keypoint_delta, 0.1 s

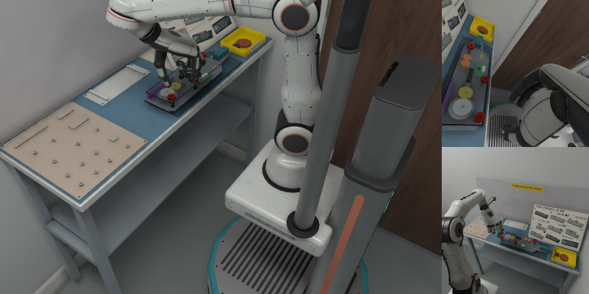R -129 714 1019, 0 100 0, 86 0 51, 50, tips 21 31 176, 34 102 178, 8 102 178, -14 57 94, -30 55 85. Base. Camera 872, 0 70 71, 100 0 0

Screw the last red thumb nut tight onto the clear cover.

done
